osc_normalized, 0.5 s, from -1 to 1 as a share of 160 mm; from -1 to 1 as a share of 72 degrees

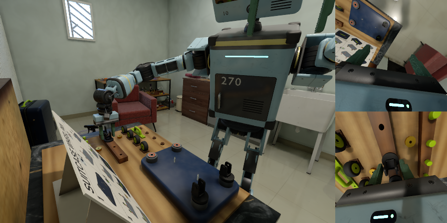R 491 -535 61, 0 0 -100, 95 -31 0, 45. L 485 117 512, 0 0 -100, 0 100 0, 110. Base. Camera 927 125 439, -79 -53 -31, -56 83 3

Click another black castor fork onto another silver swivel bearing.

[0.003, -0.002, -0.036, 0.000, -0.001, 0.005, 0.18, 0.000, 0.000, 0.000, 0.000, 0.000, 0.000, -1.00, 0.000, 0.000, 0.000]
